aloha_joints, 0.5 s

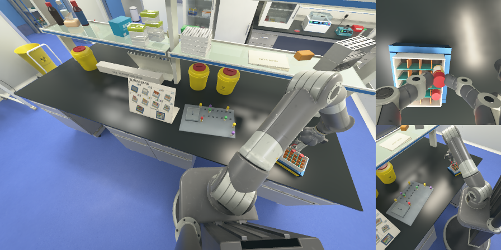R joints 40 51 -36 90 23 56 -61, 328 -563 141, 3 -5 -100, 73 -68 5, 13, tips 0 -19 175, 30 96 176, 0 17 177, -30 102 174. Torso joints 827. Base. Camera 11 154 892, 55 -2 -83, -4 -100 0
[0.699, 0.887, -0.621, 1.573, 0.395, 0.975, -1.073, 0.08, 0.000, -0.019, 0.175, 0.030, 0.096, 0.176, 0.000, 0.017, 0.177, -0.030, 0.102, 0.174, 0.827, 0.000, 0.000, 0.000]

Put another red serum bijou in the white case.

[0.711, 0.928, -0.594, 1.577, 0.434, 0.916, -1.071, 0.00, 0.000, -0.011, 0.173, 0.030, 0.096, 0.176, 0.000, 0.005, 0.173, -0.030, 0.108, 0.170, 0.827, 0.000, 0.000, 0.000]
